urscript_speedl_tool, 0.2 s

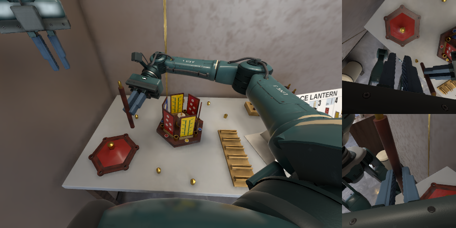R -124 258 301, -40 34 -85, -91 1 42, 13. L -274 128 323, -1 100 -1, 87 1 49, 12. Base. Head -28 43. Camera 528, 0 68 74, 100 0 0

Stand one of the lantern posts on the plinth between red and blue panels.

speedl(in_tool([0.000, 0.000, 0.000, 0.00, 0.00, 0.00]), a=5) # right
rq_move(255) # right
speedl(in_tool([-0.002, 0.004, -0.024, 0.00, 0.00, 0.00]), a=5) # left
rq_move(175) # left
set_base([0.000, 0.000, 0.00])
set_head([0.00, 0.00])
